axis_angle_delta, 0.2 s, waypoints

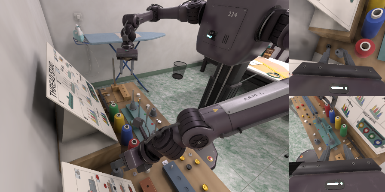R 513 -189 197, 31 59 -74, 89 -46 0, 43. L 695 196 78, 50 -41 -76, -87 -24 -44, 43. Base. Camera 766 429 539, -42 -69 -60, -88 48 7

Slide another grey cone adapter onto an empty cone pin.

right position: 0.0 0.0 0.0
left position: 0.4 0.0 -1.6
base: 0.0 0.0 0.0
